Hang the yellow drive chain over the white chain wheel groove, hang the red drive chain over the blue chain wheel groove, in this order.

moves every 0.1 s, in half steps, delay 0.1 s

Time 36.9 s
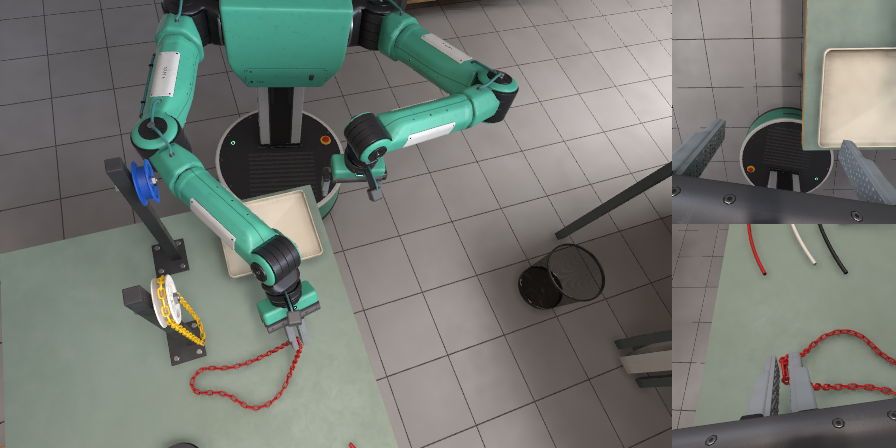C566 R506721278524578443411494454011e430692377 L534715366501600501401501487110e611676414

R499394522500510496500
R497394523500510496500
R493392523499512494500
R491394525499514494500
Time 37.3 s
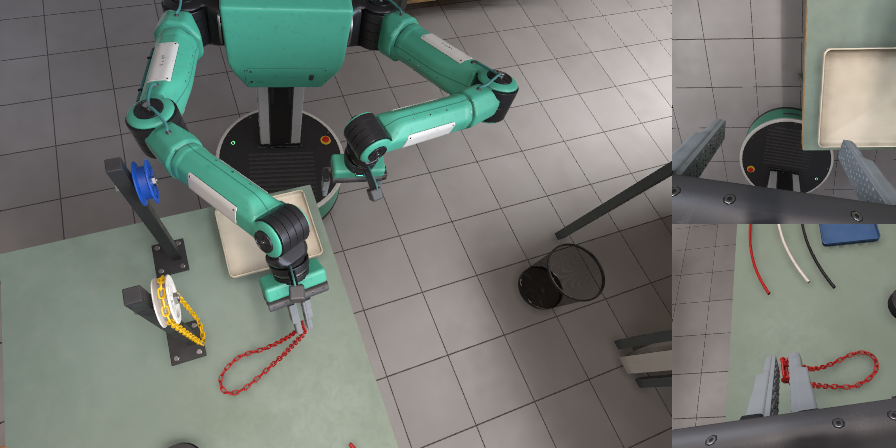C566 R507698282522577441408497462011e431680379 L534715366501600501401501487110e611676414

R481400530500516496500
R472406536500518496500
R457416543502522496500
R443424549503526494500
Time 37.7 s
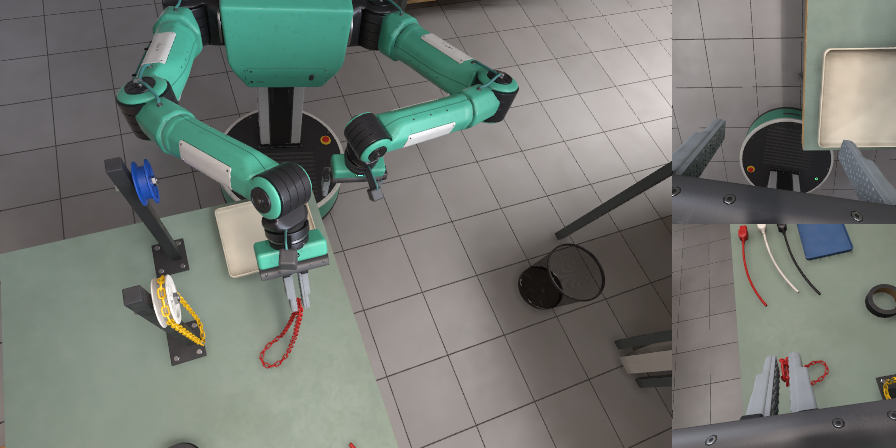C566 R503678289517576438403500474011e430669382 L534715366500600501401501487110e611676414

R436430554503528494500
R430434557503530496500
R430444559502528496500
R433452562502528496500
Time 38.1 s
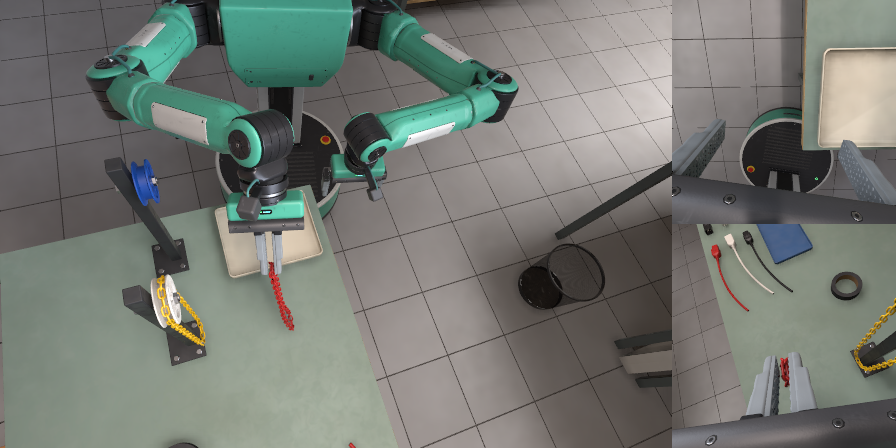C566 R489663300507577437400505495011e419660385 L534715366501600501401501487110e611676414

R433464564502528496500
R435474566502526498500
R436482568502526498500
R438484568502526496500
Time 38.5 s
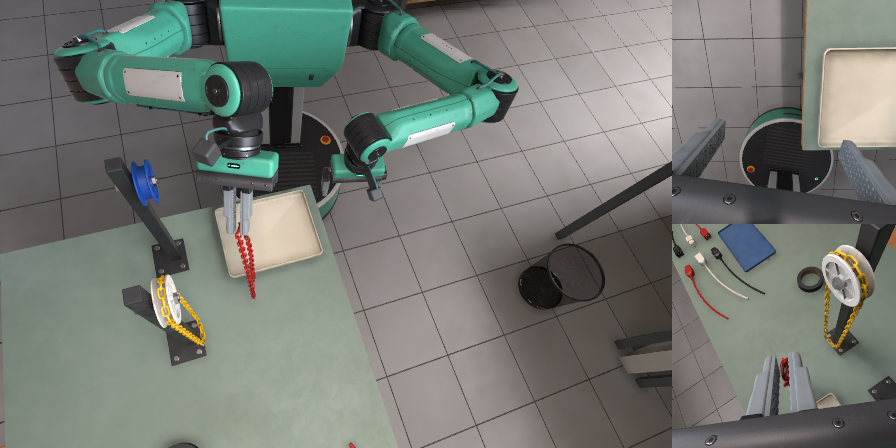C566 R476656314497577436401508514011e407655390 L534715366501600501401501487110e611676414

R439486566502524496500
R443486563502522498500e455482528
R452488554502520498500e462472533
R461490545502516498500e470470532
